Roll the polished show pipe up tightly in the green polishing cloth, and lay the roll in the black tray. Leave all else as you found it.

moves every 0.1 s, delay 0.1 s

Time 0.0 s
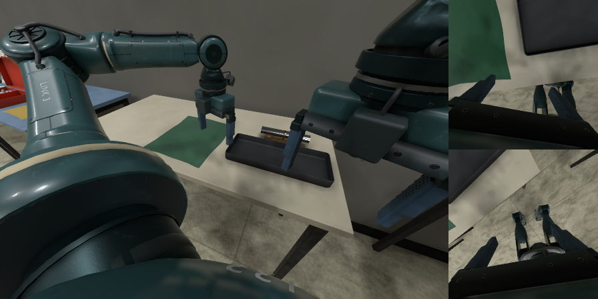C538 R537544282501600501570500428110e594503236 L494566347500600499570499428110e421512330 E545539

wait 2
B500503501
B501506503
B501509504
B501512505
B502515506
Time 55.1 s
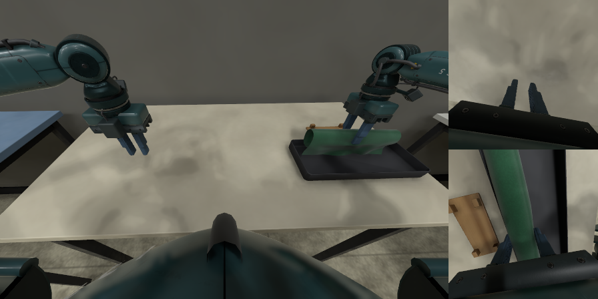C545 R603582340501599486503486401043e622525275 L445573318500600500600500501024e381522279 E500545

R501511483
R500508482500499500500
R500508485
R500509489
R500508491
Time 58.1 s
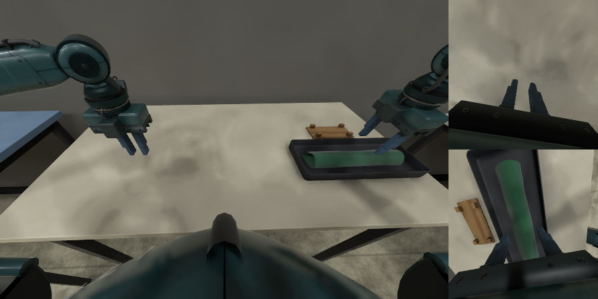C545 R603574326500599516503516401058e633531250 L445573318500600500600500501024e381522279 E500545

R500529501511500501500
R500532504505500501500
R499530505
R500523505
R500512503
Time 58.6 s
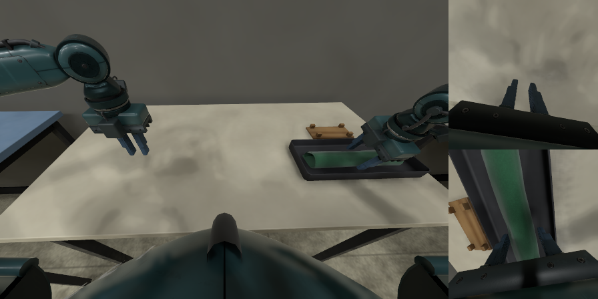C545 R603589328499597526503526403058e634536245 L445573318500600500600500501024e381522279 E500545

hold
hold
R500500500500500500472
hold
hold
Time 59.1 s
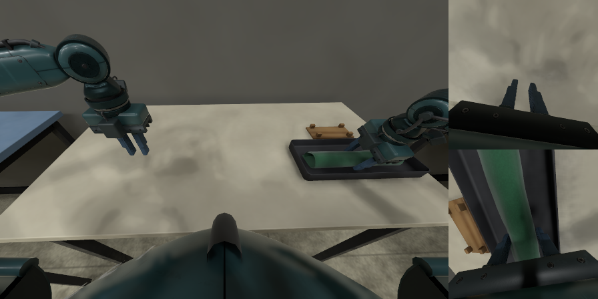C545 R603590328499597526503526403044e634536246 L445573318500600500600500501024e381522279 E500545

hold
hold
hold
R500499502492500499500
R500497504484500499500e492483532
R499496506482500499500e489481536
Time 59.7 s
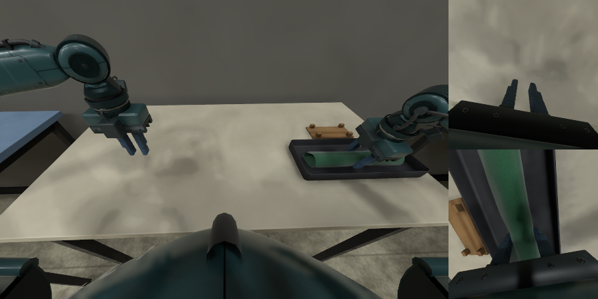C545 R603590329500599513503513401044e633533253 L445573318500600500600500501024e381522279 E500545

R499496506482500499500e486483537
R500498506482500499500e484486536
R500499506483500499500e482490536
R500501505482500499500e480493535
R499504505483500499500
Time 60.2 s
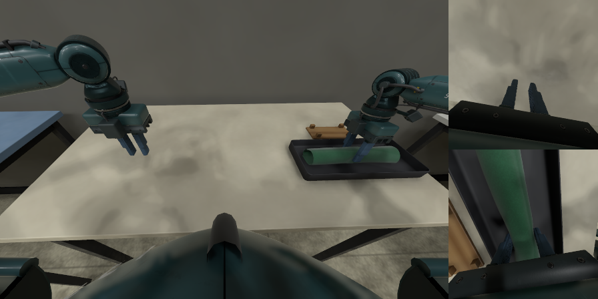C545 R603589332501598478503478403043e623526273 L445574318500600500600500501024e381522279 E500545

R499504503490500499500
R500504501
hold
hold
R501505500500500500517
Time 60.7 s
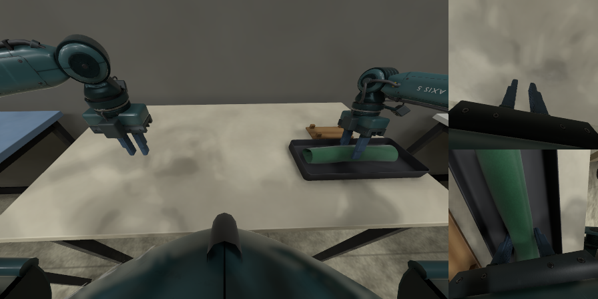C545 R603589333502595469503469405043e620525279 L445573318500600500600500501024e381522279 E500545

hold
hold
hold
R500497500
R500486504
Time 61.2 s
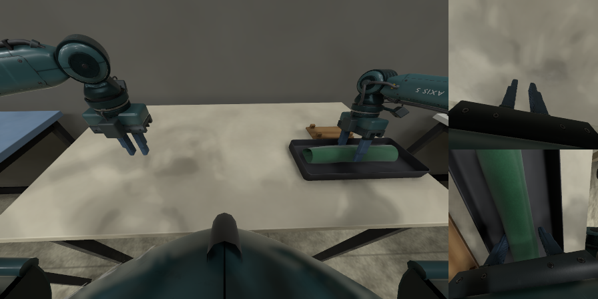C545 R603590333502595469503469405060e620526279 L445573318500600500600500501024e381522279 E500545

R500474508501500500500
R500467508504500500500
R500466504508500500500
R500467499512500501500
R500467496515500501500
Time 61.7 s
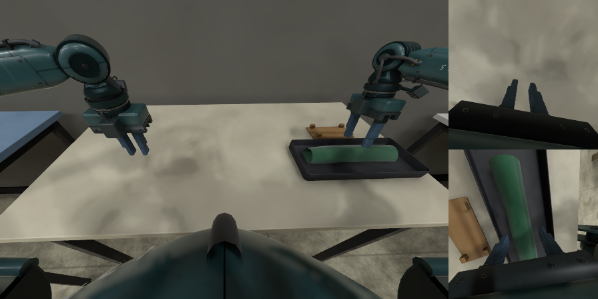C545 R603573335501598480503480402060e622521274 L445573318500600500600500501024e381522279 E500545

R500467495515500501500
R500469495514500501500e512496474
R500481497509500500500
hold
hold
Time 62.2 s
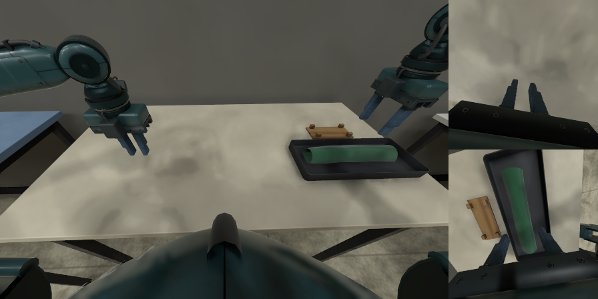C545 R603561333501600500503500400060e627520264 L445574318500600500600500501024e381522279 E500545

hold
R500500500
hold
hold
hold
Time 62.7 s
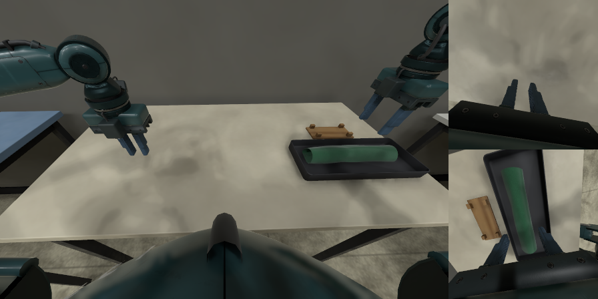C545 R603561333500600500503500400060e626520264 L445574318500600500600500501024e381522279 E500545

hold
hold
hold
hold
hold
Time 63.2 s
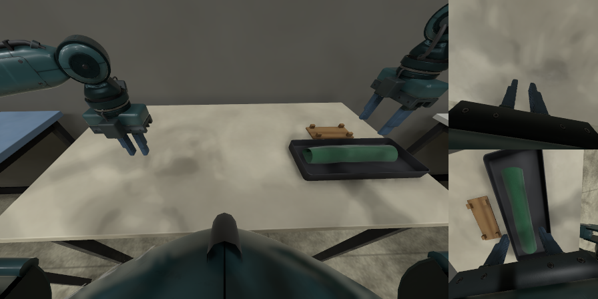C545 R603561333500600500503500400060e626520264 L445574318500600500600500501024e381522279 E500545

done
